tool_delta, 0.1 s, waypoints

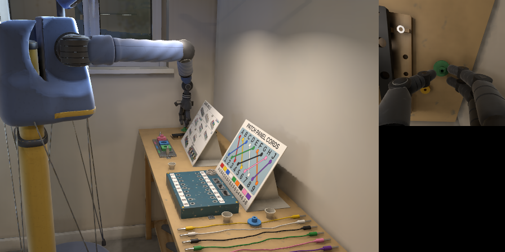R -17 647 2368, -4 100 9, -35 -10 93, 24, tips 0 -24 176, 15 22 178, -15 22 178. Base. Camera 1566, 1 27 96, 100 -2 0

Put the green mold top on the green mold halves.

R500499515500500500501t500500500i500500500m500500500 B500500500
